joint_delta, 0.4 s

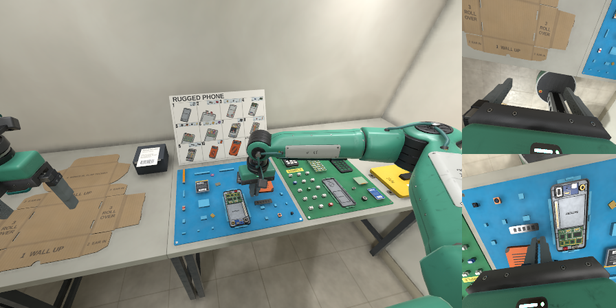R joints 90 43 -100 109 -93 80 -114, 541 -181 32, -1 0 -100, -1 100 0, 6. L joints 104 69 -82 125 -73 104 -122, 432 323 236, 0 0 -100, 0 -100 0, 110. Torso joints 601. Base. Camera 139 -16 550, 77 -15 -62, -19 -98 0

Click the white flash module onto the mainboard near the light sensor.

R488423510440500499518501 L500500500501501500500500 B500500500
